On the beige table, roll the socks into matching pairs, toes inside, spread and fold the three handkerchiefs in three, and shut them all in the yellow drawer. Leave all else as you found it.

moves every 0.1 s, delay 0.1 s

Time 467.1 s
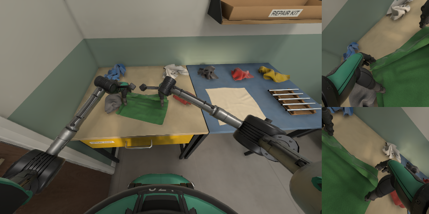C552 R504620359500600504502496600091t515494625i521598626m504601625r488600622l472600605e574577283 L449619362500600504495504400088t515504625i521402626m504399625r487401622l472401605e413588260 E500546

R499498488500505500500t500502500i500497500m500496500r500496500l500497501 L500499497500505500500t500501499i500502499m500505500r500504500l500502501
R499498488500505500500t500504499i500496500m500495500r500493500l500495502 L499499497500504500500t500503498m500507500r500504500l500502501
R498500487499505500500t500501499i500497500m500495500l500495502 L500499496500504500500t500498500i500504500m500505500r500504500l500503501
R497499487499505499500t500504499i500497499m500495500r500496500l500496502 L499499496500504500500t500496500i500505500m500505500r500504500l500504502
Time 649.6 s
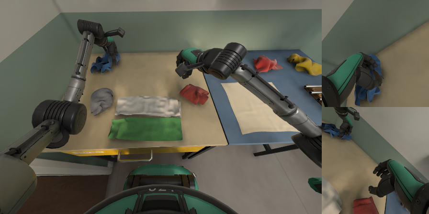C558 R525576344490594532472466590042t514518624i521575625m504575625r487576622l472577609e605568265 L434590392497600508513508401039t515480624i521426625m504426625r487426622l473424609e430570284 E500546

L500491494502517505500t500495500i500502500m500501500
L500492494502517505500t500499500i500501500m500501500l500501500
L500494495503516504500t500496500i500503500
L500495496503516504500t500501500i500501500r500501500l500501500
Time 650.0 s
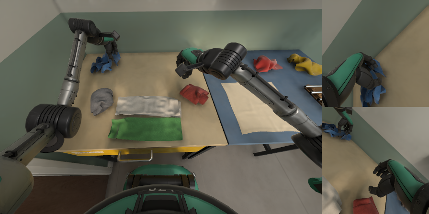C558 R525576344490594532472466590042t514518624i521575625m504575625r487576622l472577609e605568265 L434586390492599512488511401035t515478624i521428625m504427625r487427622l473424609e426571282 E500546

L500497497502517504500i501500500m500501500
L500498498502517504500i500499500
L500499499503516504500i500499500
L500501499504515504500
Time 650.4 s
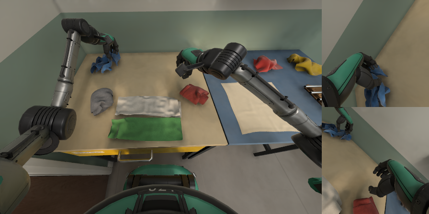C558 R525576344490594533472466590042t514518624i521575625m504575625r487576622l472577609e605568265 L434585389489598518465513407035t515478624i521429625m504428625r487427622l473425609e423571281 E500546

L500502500505515503500
L499503500504515503500t500499500
L499504501504515504500
L499505502504515504500i500501500r500501500l500501500
